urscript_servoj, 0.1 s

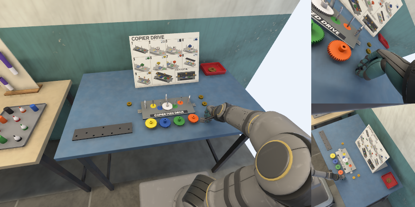R joints -39 -13 -71 136 -2 10 -20, 390 -178 17, 4 -3 -100, 96 -26 4, 7, tips 14 28 104, 20 48 105, 5 47 105. Torso joints 441. Base. Head -9 47. Camera 18 146 574, 68 -11 -73, -16 -99 0
servoj([-0.6803, -0.2257, -1.2442, 2.3801, -0.0276, 0.1735, -0.3441])
rq_move(232)
set_thumb([0.014, 0.028, 0.104])
set_index([0.020, 0.048, 0.105])
set_middle([0.005, 0.047, 0.105])
set_torso([0.441])
set_base([0.000, 0.000, 0.0000])
set_head([-0.1609, 0.8140])

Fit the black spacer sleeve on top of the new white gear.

servoj([-0.5274, -0.2452, -1.0807, 2.3584, -0.0671, 0.2360, -0.2958])
rq_move(255)
set_thumb([0.014, 0.036, 0.101])
set_index([0.019, 0.043, 0.103])
set_middle([0.005, 0.043, 0.103])
